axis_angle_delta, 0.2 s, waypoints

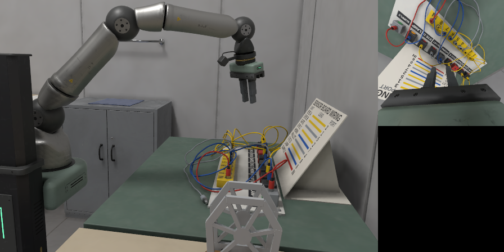R 210 -633 282, 16 -15 -97, 71 70 1, 24. Base. Camera -896 -620 413, 97 16 -21, 17 -98 3

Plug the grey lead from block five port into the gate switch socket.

position: -3.3 2.2 0.6; rotation: 0.40 0.42 0.82 9.2
